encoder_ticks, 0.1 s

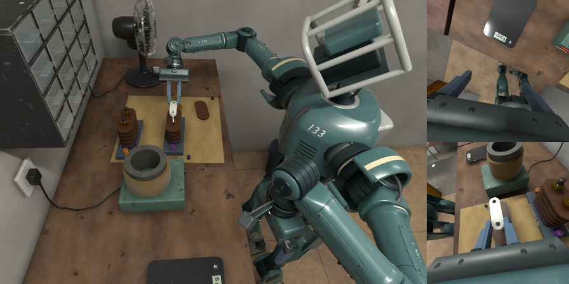R joints 94 89 -94 96 -47 75 -74, 413 -384 1077, 19 68 -71, 96 -26 1, 25. L joints 107 63 -74 123 -65 110 -114, 329 248 1178, 0 -1 -100, 0 -100 1, 110. Torso joints 445. Base. Camera 562 462 1747, -25 -64 -72, -95 30 6
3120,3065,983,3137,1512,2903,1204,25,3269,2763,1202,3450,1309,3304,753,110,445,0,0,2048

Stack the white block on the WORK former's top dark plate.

3093,3065,968,3136,1516,2872,1175,0,3269,2763,1202,3450,1309,3304,753,110,445,0,0,2048
